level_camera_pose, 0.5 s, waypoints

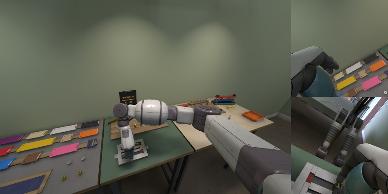R -86 555 338, 2 100 -2, 18 -2 -98, 5, tips 22 40 153, 24 77 155, 9 55 89. L -508 119 182, 0 100 0, 35 0 -94, 119, tips 22 14 152, 30 -130 154, 6 -130 154. Camera 596, 0 48 88, 100 0 0
R478639334502600498518498402005t500500500i500500500m500500500 L373530295500600500535500406119t500500500i500500500m500500500

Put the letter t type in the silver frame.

R478638334502600498518498402014t500492500i499503500m500500502 L373530296
